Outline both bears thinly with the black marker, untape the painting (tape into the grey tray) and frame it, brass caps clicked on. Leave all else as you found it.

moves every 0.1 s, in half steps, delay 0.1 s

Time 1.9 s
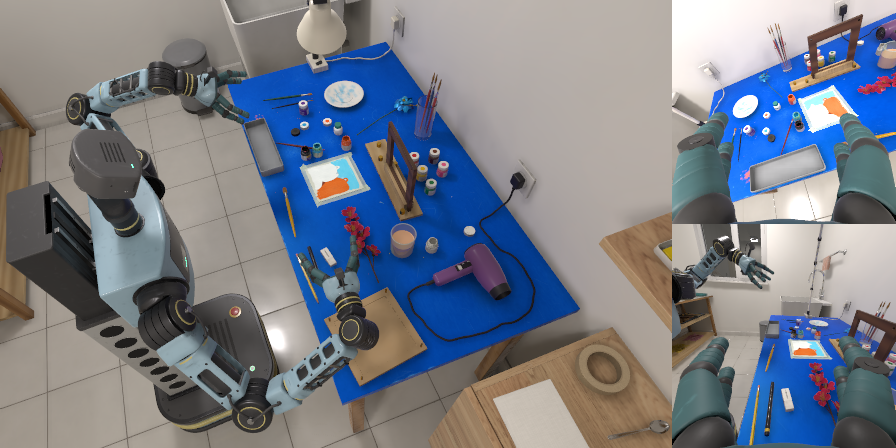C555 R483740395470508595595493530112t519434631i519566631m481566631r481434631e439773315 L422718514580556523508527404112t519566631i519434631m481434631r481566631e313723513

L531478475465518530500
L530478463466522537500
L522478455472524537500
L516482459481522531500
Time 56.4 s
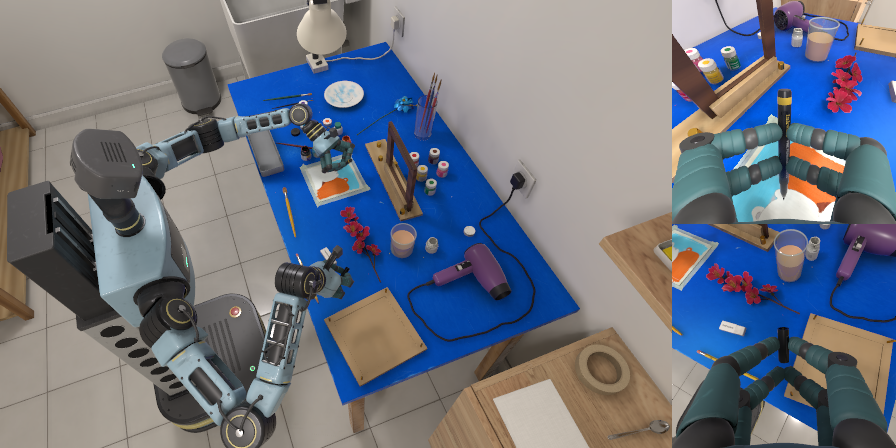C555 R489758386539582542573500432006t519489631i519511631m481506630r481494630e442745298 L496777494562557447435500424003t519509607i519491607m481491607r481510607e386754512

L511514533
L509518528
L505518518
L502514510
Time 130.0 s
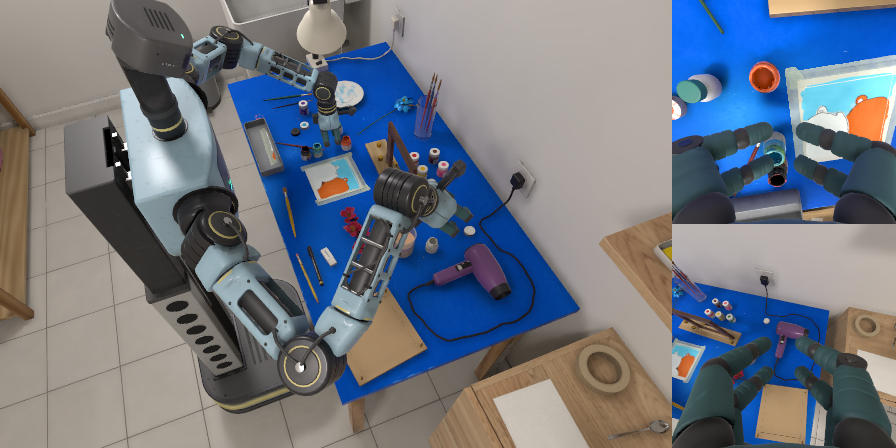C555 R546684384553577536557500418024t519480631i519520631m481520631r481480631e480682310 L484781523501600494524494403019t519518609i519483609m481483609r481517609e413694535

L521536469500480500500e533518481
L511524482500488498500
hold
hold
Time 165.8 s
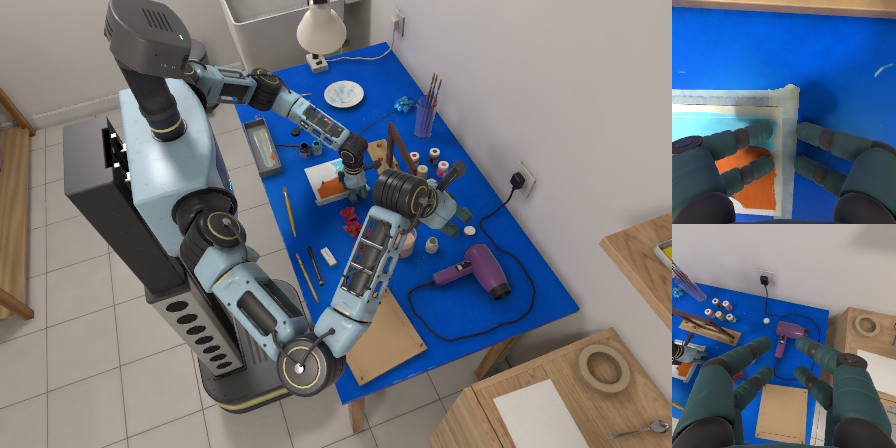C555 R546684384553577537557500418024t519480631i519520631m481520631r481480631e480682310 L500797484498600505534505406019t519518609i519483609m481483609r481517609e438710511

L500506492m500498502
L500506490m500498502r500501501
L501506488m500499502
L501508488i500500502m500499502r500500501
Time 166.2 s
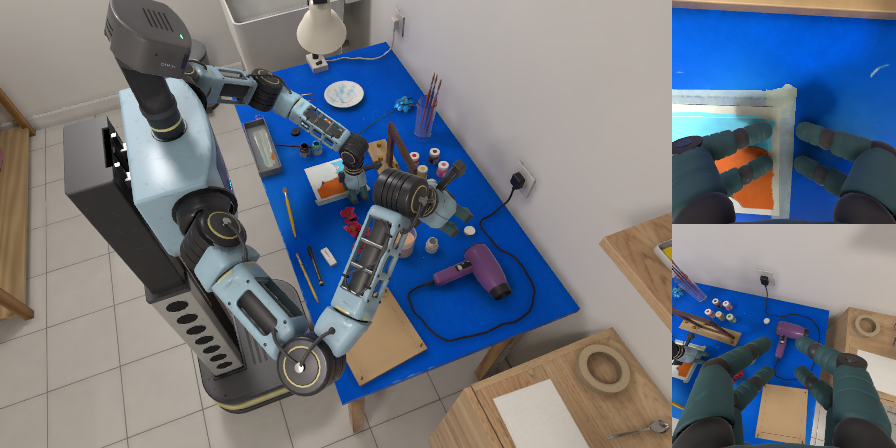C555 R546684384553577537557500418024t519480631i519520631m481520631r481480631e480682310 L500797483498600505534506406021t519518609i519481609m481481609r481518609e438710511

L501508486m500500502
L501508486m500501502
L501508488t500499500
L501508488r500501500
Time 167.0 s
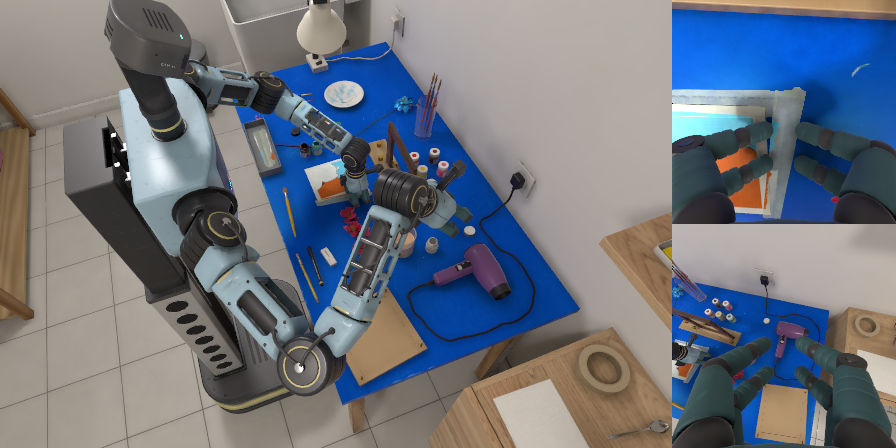C555 R546684384553577537557500418024t519480631i519520631m481520631r481480631e480682310 L501797480498600505533506406017t519516609i519483610m481482610r481517609e439711508

Lm500501501
Lm500502501
Li500499499
hold
Lm500503500
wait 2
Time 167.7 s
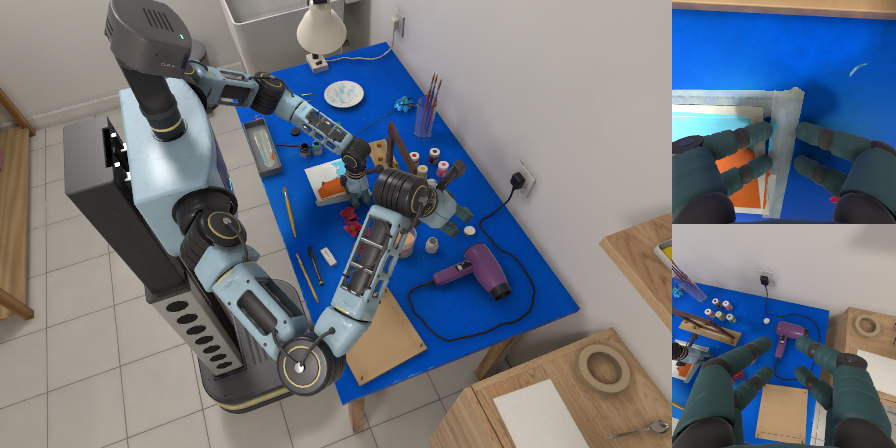C555 R546684384553577537557500418024t519480631i519520631m481520631r481480631e480682310 L501797480498600505533505406019t519517609i519482609m481482609r481517609e440711508

L500506494
L502506492496500498500
L504508490t500502501m500503500
L504508490494500498500m500504500
L504508490m500505500
L504508492496500498500
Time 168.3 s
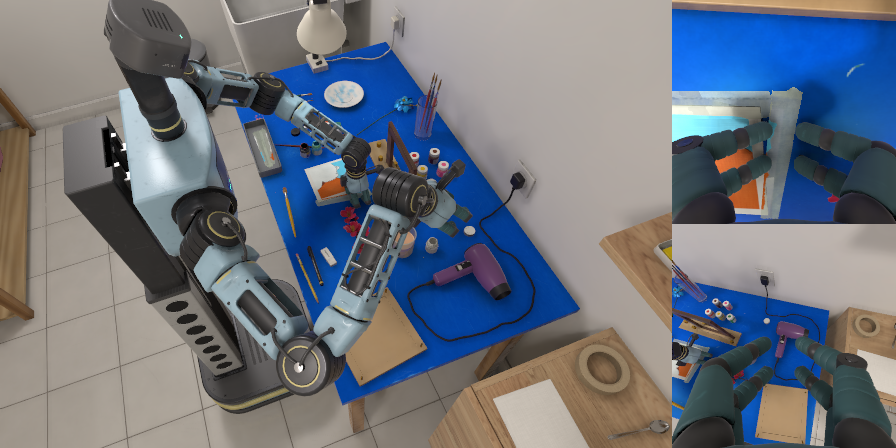C555 R546684384553576537557500418024t519480631i519520631m481520631r481480631e480682310 L501797479498600503533504406020t519518609i519482609m481480609r481518609e440711508

L504508492m500506500
Lm500507500
hold
L504508492498500498500t500500501m500508500
Lm500509499
hold
L502508494t500495500i500505500m500508499r500495500
L502508498502504500500m500506500
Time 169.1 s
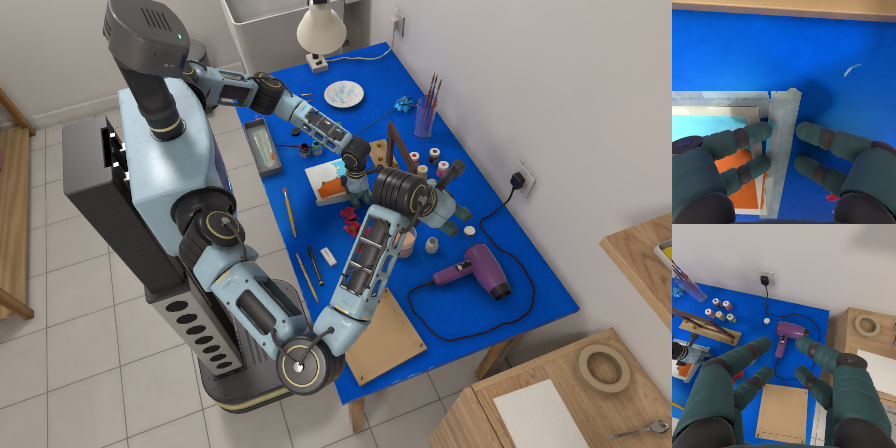C555 R546684384553577537557500418024t519480631i519520631m481520631r481480631e480682311 L502797479499600502533502406020t519518609i519482609m481480610r481518609e439711508

L500508502504506500500
L500508504504510500500m500506500
L500506506504510500500
L500506506502512500500i500501499m500504499
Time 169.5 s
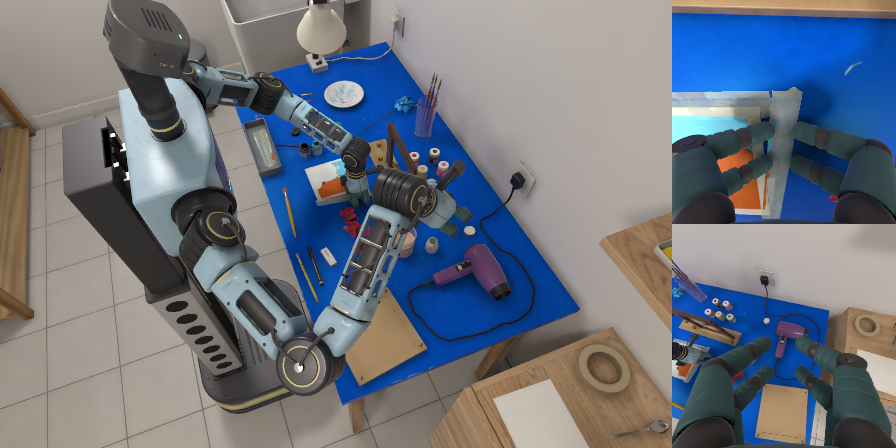C555 R546684384553576537557500418024t519480631i519520631m481520631r481480631e480682310 L502797479499600504529505405014t519514609i519485610m481483610r481513609e440711508

L498506508t500498498i500503498m500502498r500497498
L496506510500506500500t500497499i500504498m500502498
Lt500497499
L494506508
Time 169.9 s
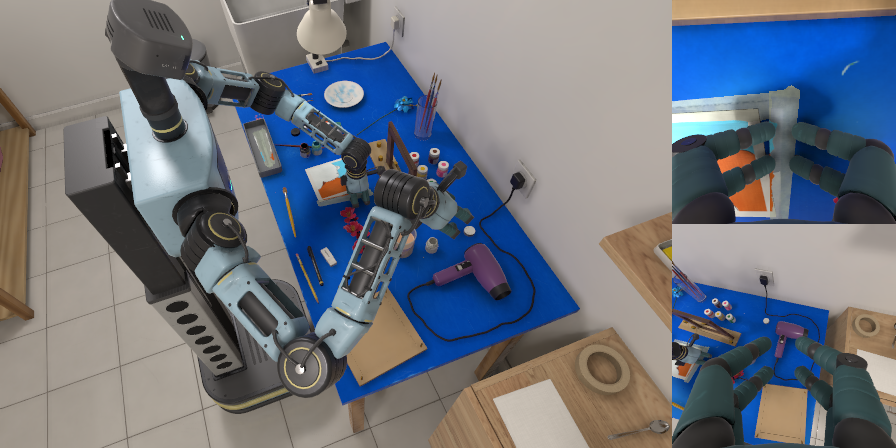C555 R546684383553577537557500418024t519480631i519520631m481520631r481480631e480682310 L502797480499600505525505403013t519514609i519485609m481484609r481513609e439711509

L494506508
L496506506500500502500
L496506506
hold
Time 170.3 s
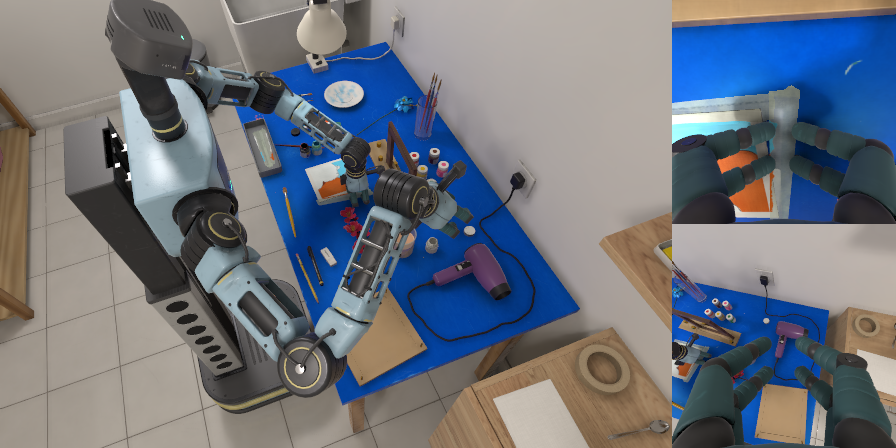C555 R546684384553577537557500418024t519480631i519520631m481520631r481480631e480682310 L502797481499600505524505403013t519514609i519485609m481484609r481513609e439711509

hold
L496504504506500502500
L496504504514500505500
L496502504522500507500
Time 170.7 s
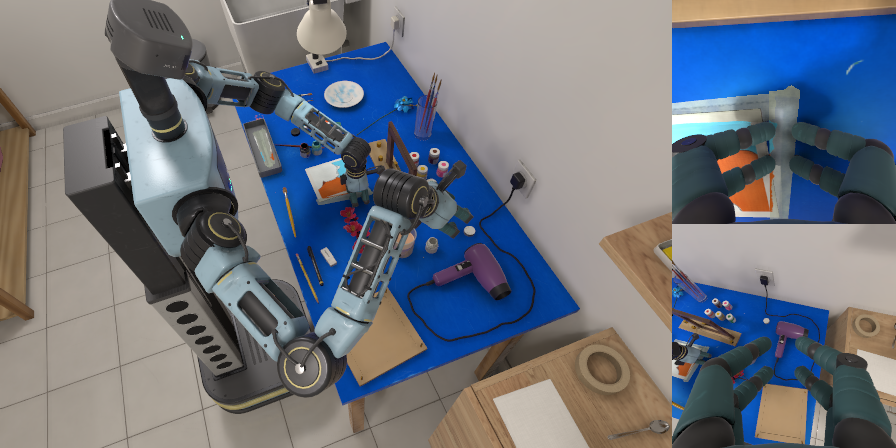C555 R546684384553577537557500418024t519480631i519520631m481520631r481480631e480682310 L502797481499600508524508403013t519514609i519485609m481484609r481513609e440711508

L496500504526498507500
L496500504528498507500
L496498502528500507500
L496500502526500507500
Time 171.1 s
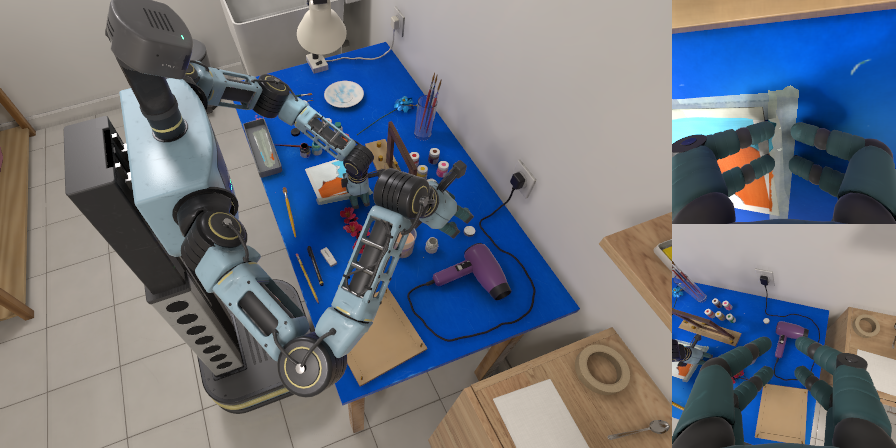C555 R546684384553577537557500418024t519480631i519520631m481520631r481480631e480682310 L502796481495597522524523406013t519513609i519484610m481483609r481512608e443711503

L496500502522500507500
L496500504
hold
hold
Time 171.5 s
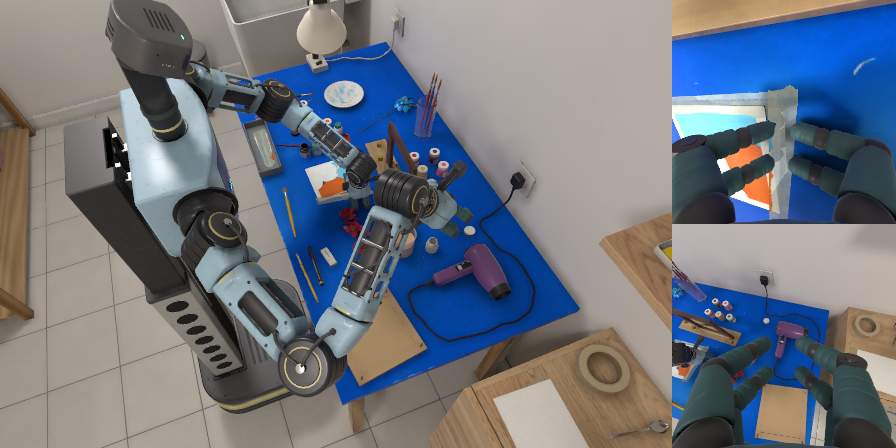C555 R546684384553577537557500418024t519480631i519520631m481520631r481480631e480682310 L501796481493595531523532408013t519513609i519484610m481483610r481512608e446711499

Lt500499499i500505496
hold
hold
L496502502504500502500
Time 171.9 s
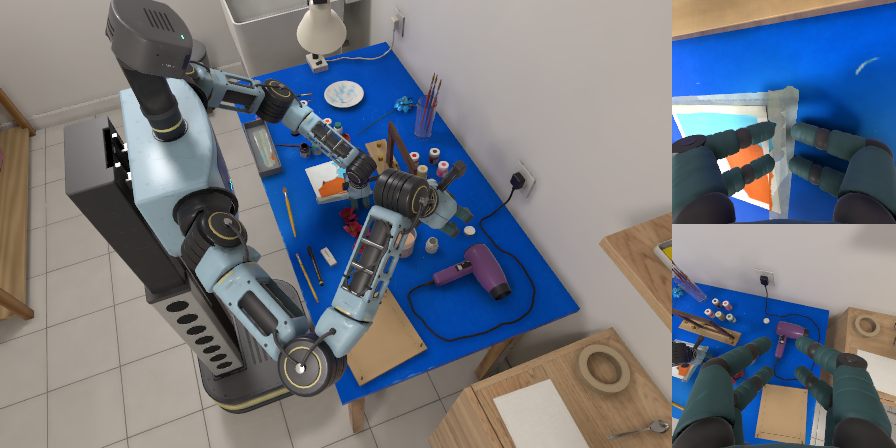C555 R546684384553577537557500418024t519480631i519520631m481520631r481480631e480682310 L501796482492595531523532408013t519514608i519484609m481483609r481513608e446711499

L496502502508498502500
L496502504508498502500
L496500504
L496498506500500502500e504492500
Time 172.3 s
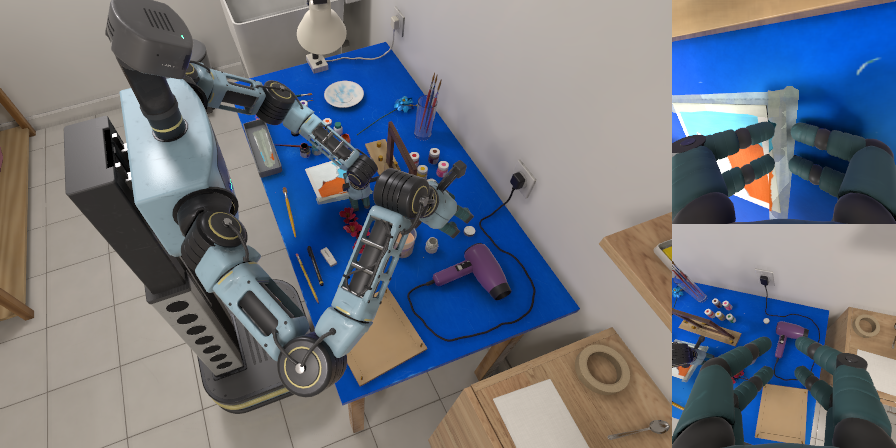C555 R546684384553577537557500418024t519480631i519520631m481520631r481480631e480682310 L501796482491593534523536410013t519513608i519484609m481483609r481512608e446711498

L496494506496500500500
L496492508492500500500
L496490506486500497500t500499501i500505497m500503498r500498500
L496486504480500495500t500498500
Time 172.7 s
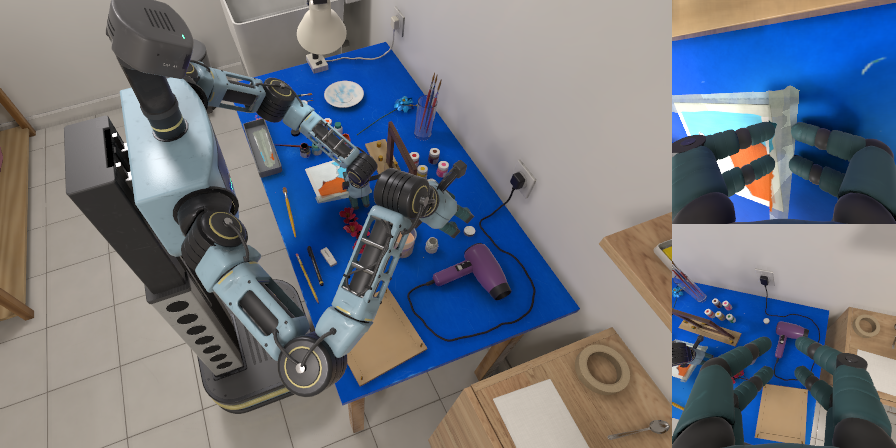C555 R546684384553577537557500418024t519480631i519520631m481520631r481480631e480682310 L501795483491595531523532408013t519514609i519484609m481484609r481513609e446709500

L496482504474500493500
L496478506470500493500r500497498
L498476506466500490500
L498472508464500490500
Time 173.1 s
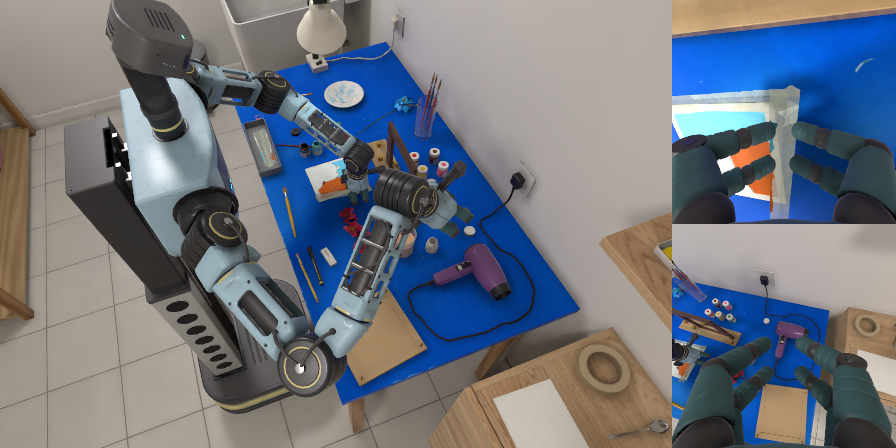C555 R546684384553577537557500418024t519480631i519520631m481520631r481480631e479682310 L501792483495599516524517404013t519514610i519485609m481484608r481513610e441708509

L498470508466500490500
L496466508476500493500
L496466506
L496474504
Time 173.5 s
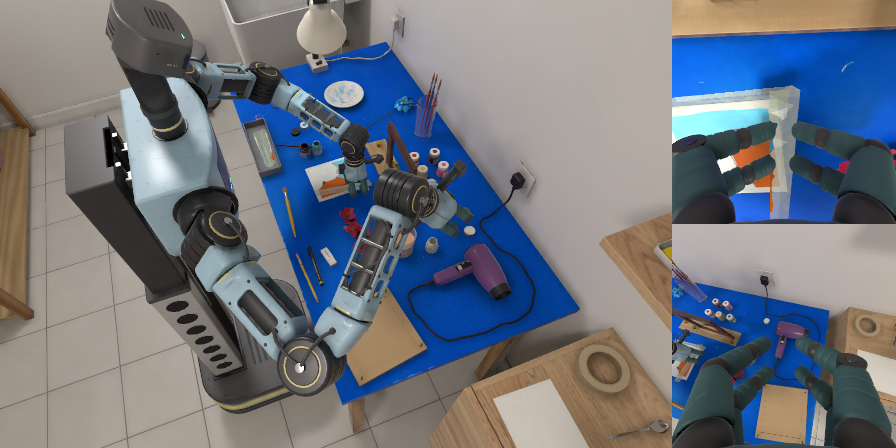C555 R546684384553577537557500418024t519480631i519520631m481520631r481480631e479682310 L501787484500600501525501403013t519514610i519485609m481484608r481513610e436707516

hold
hold
hold
hold
L481484525500514500500
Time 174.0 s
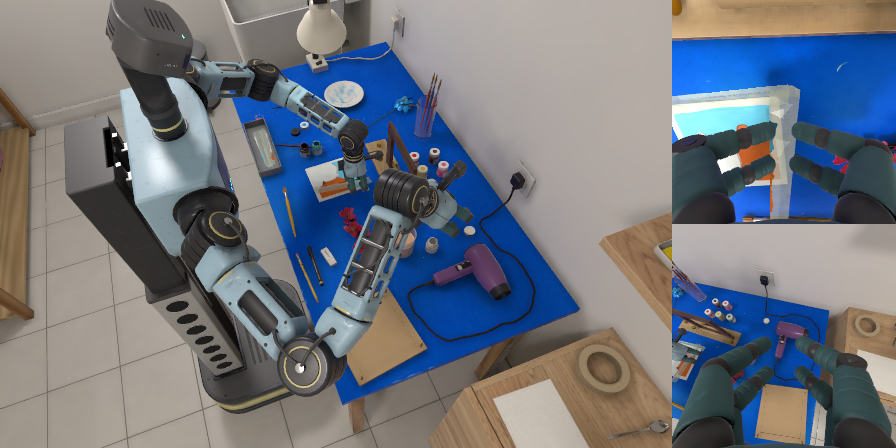C555 R546684384553577537557500418024t519480631i519520631m481520631r481480631e479682310 L501785484500600501525501403013t519514610i519485609m481484608r481513610e436706517

L464468552500530500500e466472549
L449456576500542500500t500497498m500501500r500496498e449460566
L442454584500546502500
L440458585500548502500
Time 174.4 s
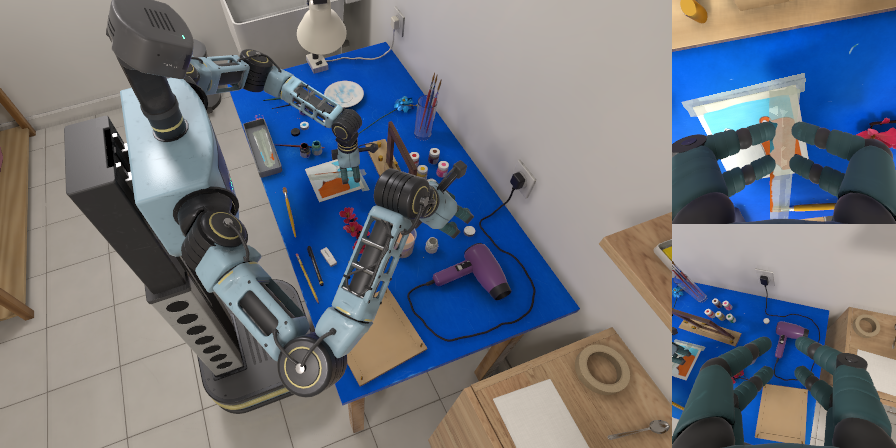C555 R546684384553577537557500418024t519480631i519520631m481520631r481480631e479682310 L494780493500600501506501400013t519514610i519485609m481484609r481513609e428701526

L440460585500548502500
L438468587500548502500
L438474589500548502500
L434482589500546502500
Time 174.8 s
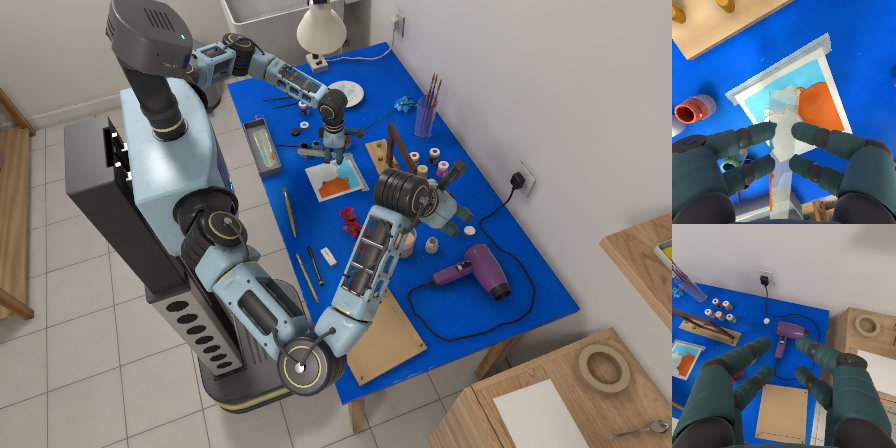C555 R546684384553577537557500418024t519480631i519520631m481520631r481480631e480682310 L484774508500600501478501402013t519514610i519485609m481484609r481513609e417695534

L430490587500546500500
L423496577500546500500
L417498564500548500500
L408498544500548502500
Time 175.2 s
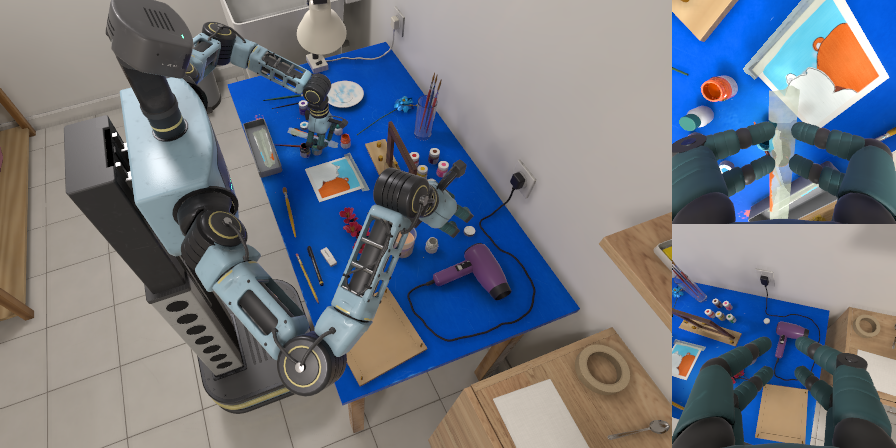C555 R546684384553577537557500418024t519480631i519520631m481520631r481480631e480682310 L473773521500600501453501411013t519514610i519485609m481484609r481513609e403689539

L403500528500548502500
L397500515500546502500
L394502507500546502500
L392506503498546502500i500504498r500496497
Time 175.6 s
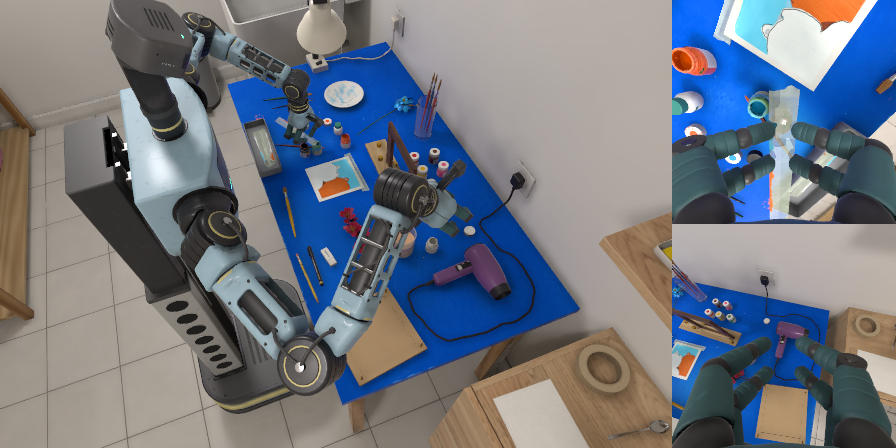C555 R546684384553577537557500418024t519480631i519520631m481520631r481480631e480682310 L456773525500600501431501427013t519514610i519485609m481484609r481513609e390683540

L392510501498546502500
L394514501498546502500
L394516501500546500500
L402520502500544500500
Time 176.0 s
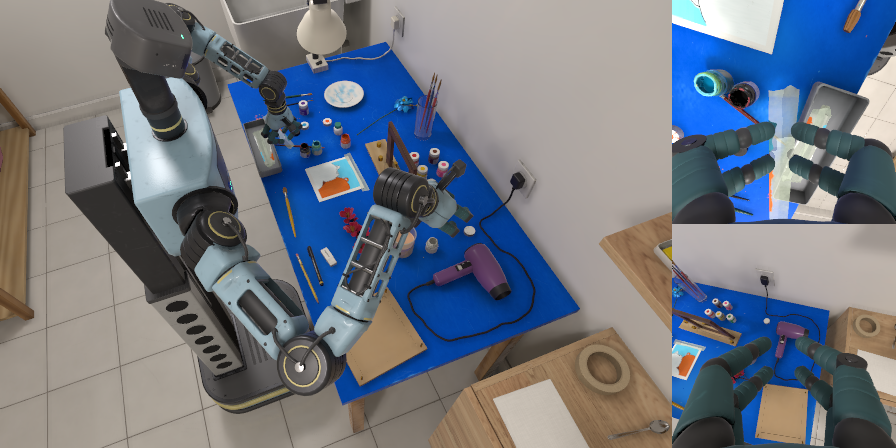C555 R546684384553577537557500418024t519480631i519520631m481520631r481480631e480682310 L439775525500600500415500448013t519514609i519484609m481484609r481513609e378675539

L412520502500538500500
L430526501500530502500
L446530500500522502500
L468524499
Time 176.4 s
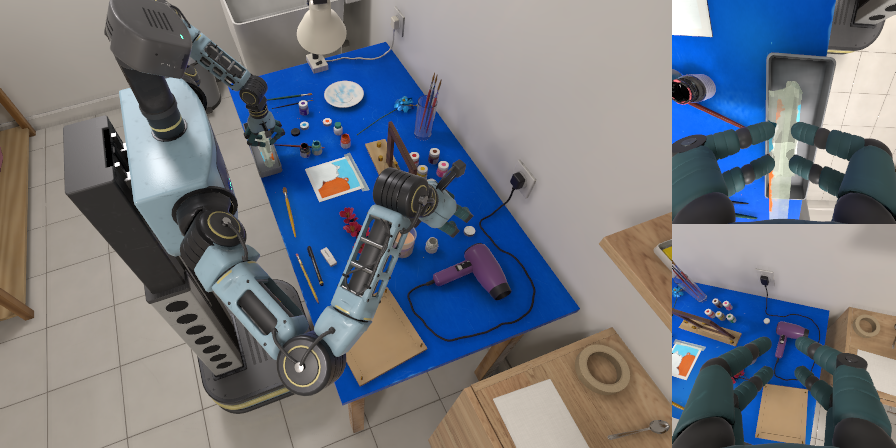C555 R546684384553577537557500418024t519480631i519520631m481520631r481480631e480682310 L426779526500600500406500465013t519514609i519484610m481484609r481513609e373671538

L484514499500506500500
L494504500500502500500
hold
hold
hold
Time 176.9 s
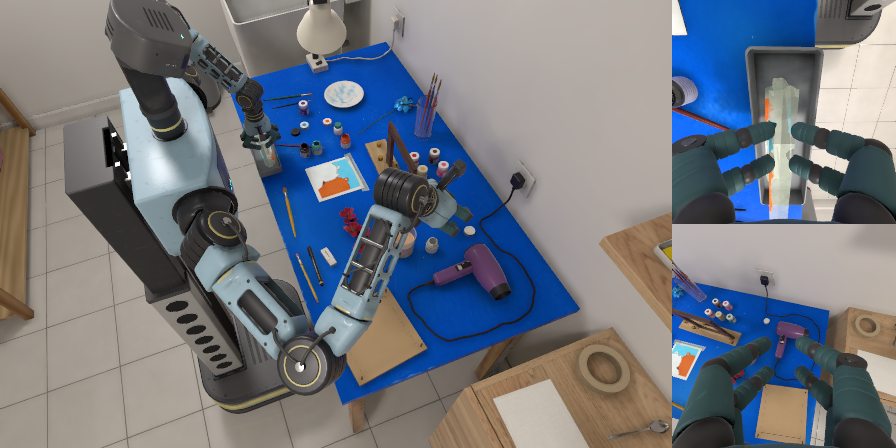C555 R546684384553577537557500418024t519480631i519520631m481520631r481480631e480682310 L424781526500600500405500468013t519514609i519484610m481484609r481513609e373671538

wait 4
L500512498
L500526498
L498536498
L498538498
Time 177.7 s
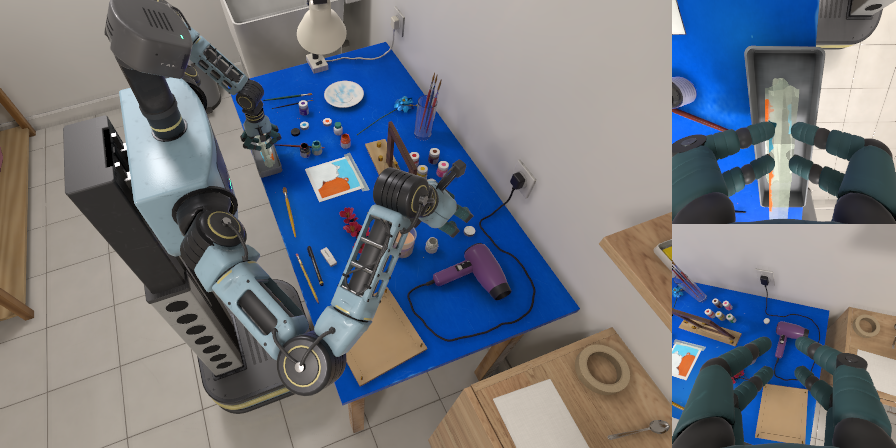C555 R546684384553577537557500418024t519480631i519520631m481520631r481480631e480682310 L425783526499600500405500468013t519514609i519484610m481484609r481513609e374673538

L498534500
L498528500t500498499r500497498
L498518500t500499500i500501500m500501500r500499500
Lt500501500i500499500m500499500r500501500
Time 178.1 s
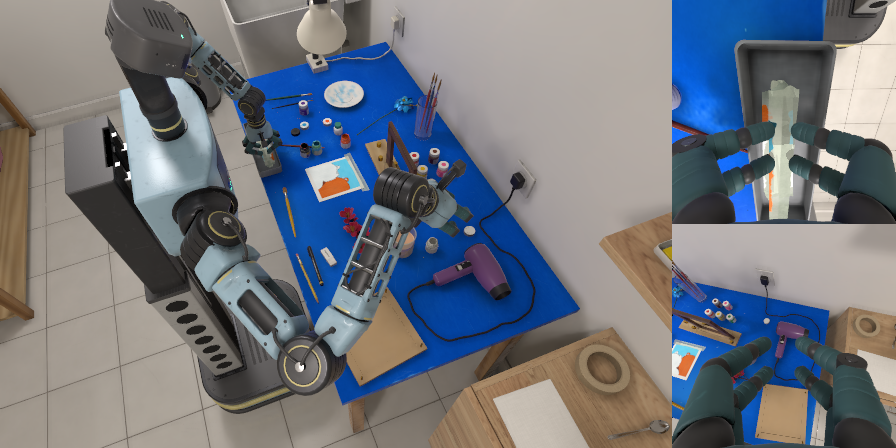C555 R546684384553577537557500418024t519480631i519520631m481520631r481480631e480682310 L424789526499600500405499468013t519514609i519484610m481484609r481513609e376676539

Lt500504500i500496500m500496500r500504500
Lt500506500i500494500m500494500r500506500
Lt500509500i500491500m500491500r500510500
Lt500506500i500491499m500492500
